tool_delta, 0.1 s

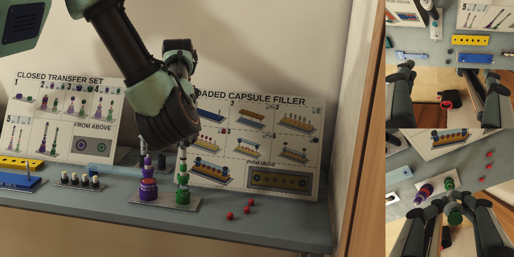R -19 421 1073, 6 100 -1, 86 -5 -51, 2, tips 0 -9 144, 12 11 146, -12 9 145. L -707 288 1279, 0 100 0, 97 0 -23, 126, tips 0 75 145, 12 -74 147, -12 -74 147. Base. Camera 604, 1 34 94, 100 -2 0

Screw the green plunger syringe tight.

R498501511501497509498t500530480i500472485m500476487 L501501500500500500500 B500500500
